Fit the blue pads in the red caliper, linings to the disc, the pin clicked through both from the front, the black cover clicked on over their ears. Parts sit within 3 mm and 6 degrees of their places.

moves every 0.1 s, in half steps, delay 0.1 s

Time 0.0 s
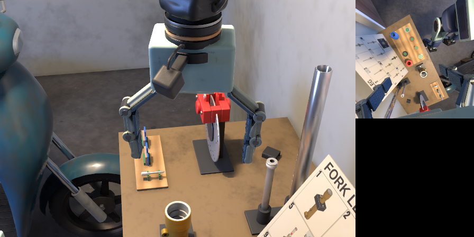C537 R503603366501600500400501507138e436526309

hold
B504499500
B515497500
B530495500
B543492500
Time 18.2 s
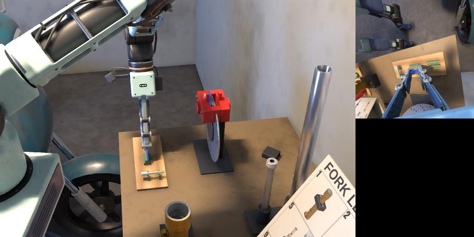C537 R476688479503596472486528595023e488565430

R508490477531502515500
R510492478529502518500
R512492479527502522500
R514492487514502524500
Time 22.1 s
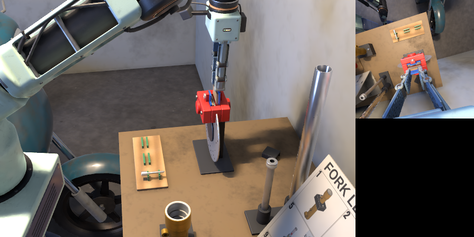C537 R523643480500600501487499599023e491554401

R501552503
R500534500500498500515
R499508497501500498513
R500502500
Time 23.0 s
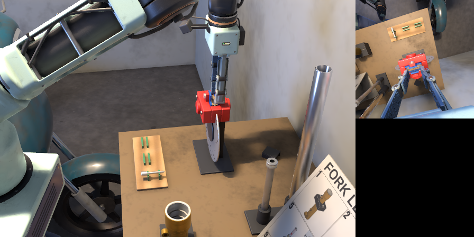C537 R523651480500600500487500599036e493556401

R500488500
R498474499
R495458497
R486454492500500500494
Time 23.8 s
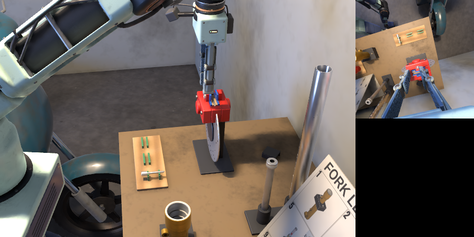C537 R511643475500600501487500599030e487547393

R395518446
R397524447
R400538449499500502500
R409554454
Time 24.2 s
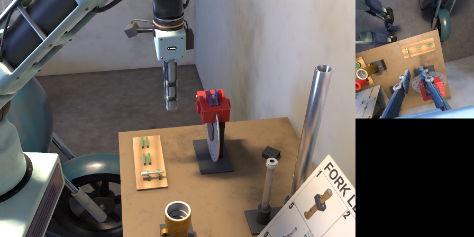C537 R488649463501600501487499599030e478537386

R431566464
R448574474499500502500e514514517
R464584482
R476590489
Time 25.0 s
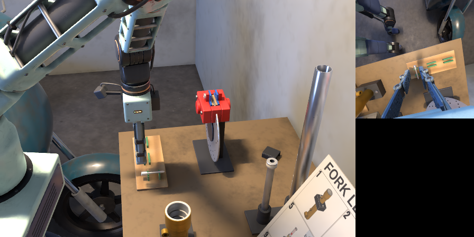C537 R474683456499600500486500599030e487548398

R500538500
R500522500
R500510500
hold
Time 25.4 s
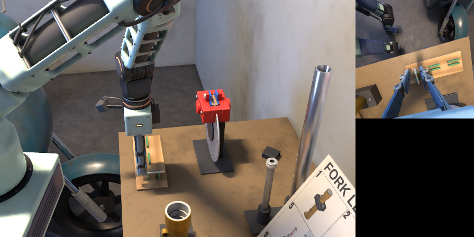C537 R474689456500600500487500599030e490552401

hold
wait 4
R500508500
R500516500
R498522499e516528500
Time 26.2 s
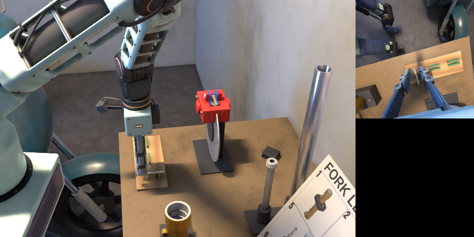C537 R474690456500600500486500599030e490553402

R496526500500502500500e524540493
R498520499e518530496
R500514500e508516502
Re501504503
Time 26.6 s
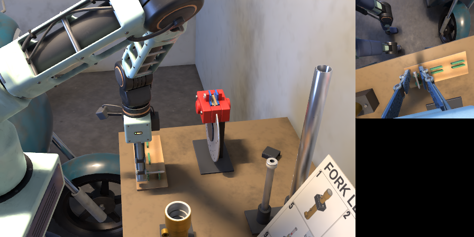C537 R474695456500600500487500599030e494559401

hold
hold
R498500499500500500470
hold
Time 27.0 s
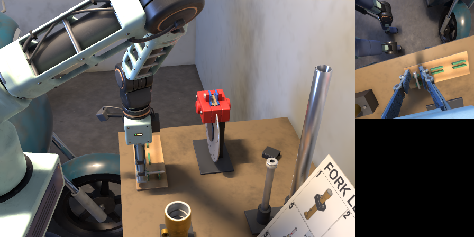C537 R474695456500600500487500599030e494559401

hold
hold
R500500500
hold
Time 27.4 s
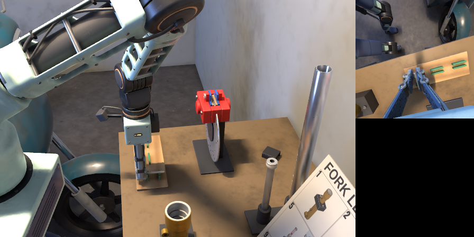C537 R473695456500600500487500599011e494559402

hold
hold
R500486500
R502470501
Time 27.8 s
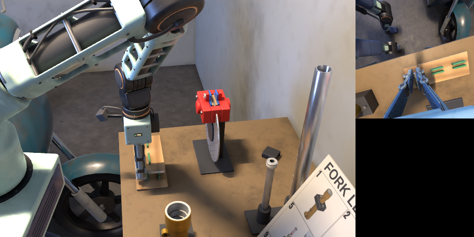C537 R473695456500600500487500599010e493558401

R503442506
R508420518
R514404537
R523396554
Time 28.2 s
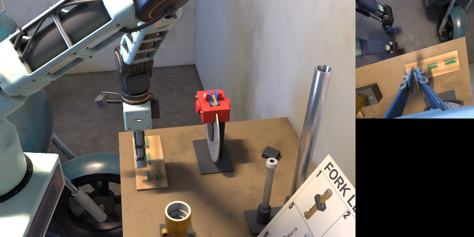C537 R475681459500600500487500599010e488549396

R526394560
R531398560499498502500
R544418552
R561440543
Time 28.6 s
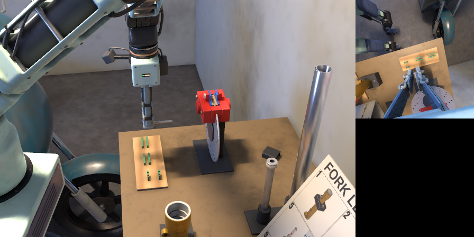C537 R481659471500600500487500599010e484544396

R564468529
R557486518e518522501
R543496510
R528500504
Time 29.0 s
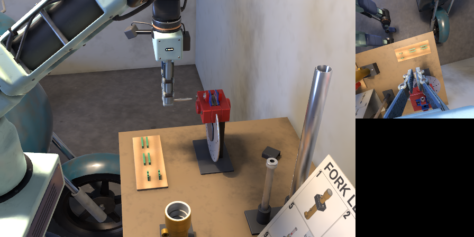C537 R494652477499600500487500599010e488548396

R513500501
hold
hold
hold
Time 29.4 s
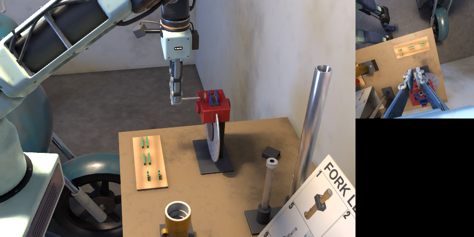C537 R496652477500600500487500599010e488548396

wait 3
R507500504
R516498504
R520498504
R523500504
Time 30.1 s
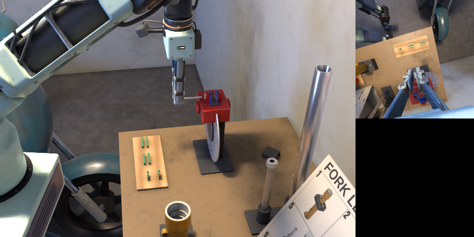C537 R499652477500600500487500599010e489549396

R523500504
R526500503
R521500503
R515500502
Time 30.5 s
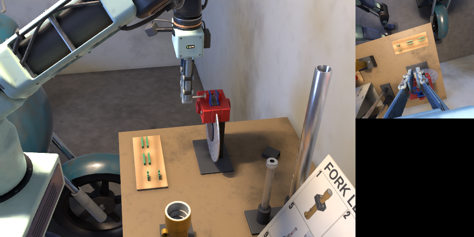C537 R504652478499600500486500599010e490551397

R511500501501500498500
hold
R506500501
hold
R506500501501500498515
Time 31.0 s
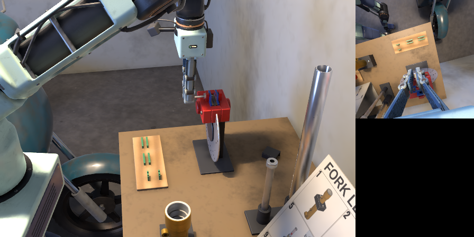C537 R504652478500600500486500599010e490551397

R504500500501500498508
hold
hold
R497500501
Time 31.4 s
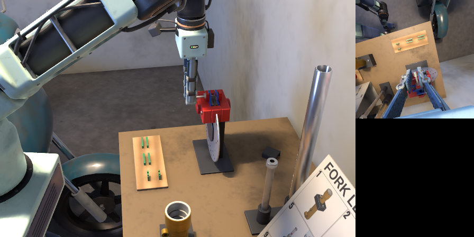C537 R505652478500600500486500599019e490551397

R488502498
R477502496
R474502497
R479502497
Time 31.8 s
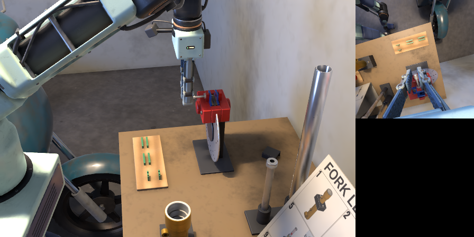C537 R502652478500600500486500599019e489550397

hold
hold
R500500500
R497500501499500502481
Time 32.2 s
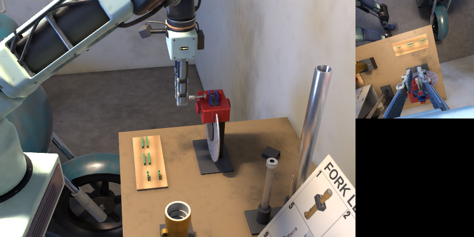C537 R500652478500600500486500599019e489549396

hold
R500500500500500500500
hold
hold
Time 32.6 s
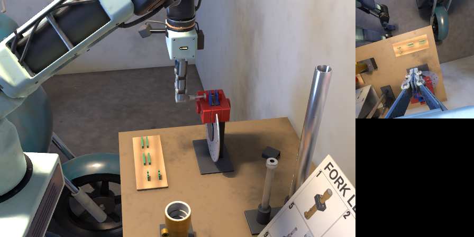C537 R499652478500600500486500599000e489549397

hold
R506500501
R514500503
R523500504
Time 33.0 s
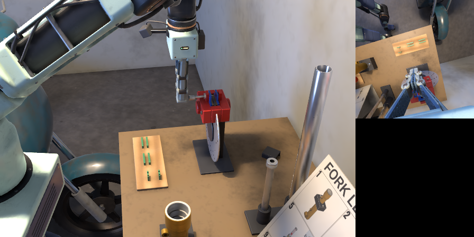C537 R501652478500600500486500599000e489550397

R528500504
R535500503
R543502505
R547502506
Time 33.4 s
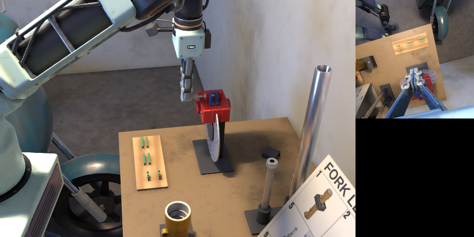C537 R505652479499600499486500599000e490552398

R541502504
R535502503
hold
hold
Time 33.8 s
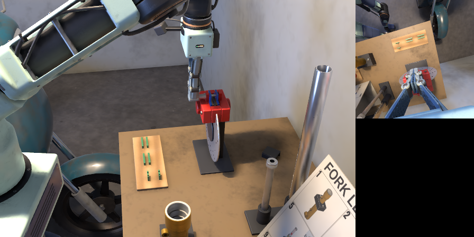C537 R507652479498600499486500599000e491554398

R518502501
R509502500
R503502499
R499502497501500498514
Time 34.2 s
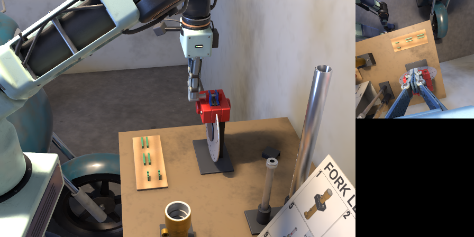C537 R507652479500600500486500599000e491552398

R499502497500500500513
hold
hold
hold
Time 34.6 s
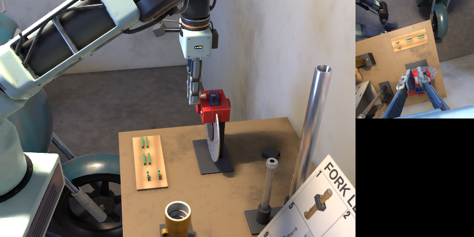C537 R507652479500600500486500599019e491552397

hold
R502500501
R506500501
R511500501
R512500502
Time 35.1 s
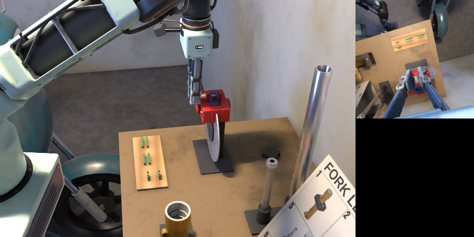C537 R508652479500600500486500599019e491553398

R511500501
hold
hold
R500500500501500498481
